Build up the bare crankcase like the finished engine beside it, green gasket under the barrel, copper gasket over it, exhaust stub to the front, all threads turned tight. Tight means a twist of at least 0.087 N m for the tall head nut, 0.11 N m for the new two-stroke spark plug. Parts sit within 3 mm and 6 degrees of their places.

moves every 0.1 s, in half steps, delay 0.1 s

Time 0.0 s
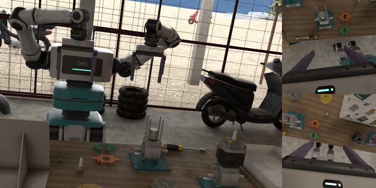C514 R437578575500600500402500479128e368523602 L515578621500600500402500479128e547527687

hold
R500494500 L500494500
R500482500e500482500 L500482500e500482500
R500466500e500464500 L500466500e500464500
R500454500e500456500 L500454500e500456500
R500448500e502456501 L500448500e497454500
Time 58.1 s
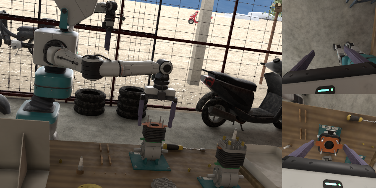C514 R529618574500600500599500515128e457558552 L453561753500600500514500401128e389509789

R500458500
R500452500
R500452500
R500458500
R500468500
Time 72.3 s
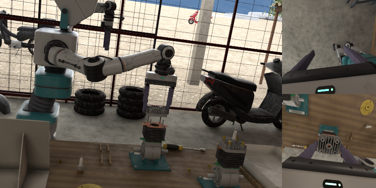C514 R528602574499600500401499484092e460559554 L451561754500600500516500401128e387509789

hold
R498500499
hold
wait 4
R502496501
hold
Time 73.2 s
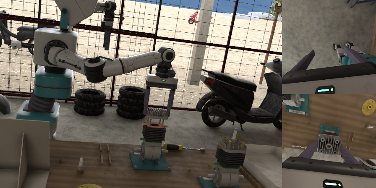C514 R529605574500600500401500484092e460560554 L451561754500600500516500401128e387509789

hold
hold
R500500500
R498502499
R498504499
R499506502
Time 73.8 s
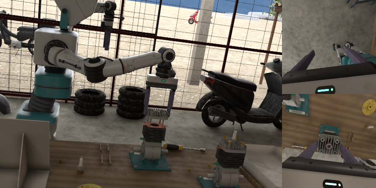C514 R529605574500600500401500484092e460560554 L451561754500600500516500401128e387509789

R499508502
R498508499
R498508499
R500510500
R500510500
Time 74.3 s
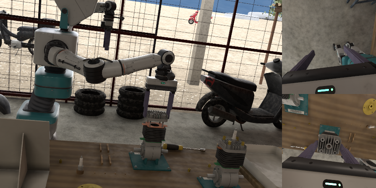C514 R529608574500600500401500484092e460561554 L451561754500600500516500401128e387509789

R500508500
R500508500
R500508500
R500508500
R499508502
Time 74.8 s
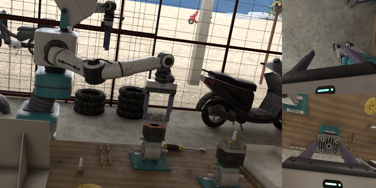C514 R529611574500600500401500484092e459562553 L451561754500600500516500401128e387509789

R499508502
R500508500
R500508500
R500508500
R500508500
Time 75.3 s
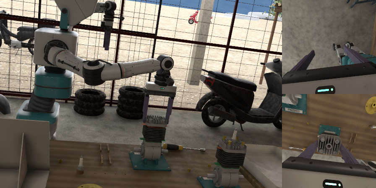C514 R529614574500600500401500484092e459563553 L451561754500600500516500401128e387509789

R500510500
hold
R500502500
hold
hold
R500498500
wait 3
R500500500500500500536
hold
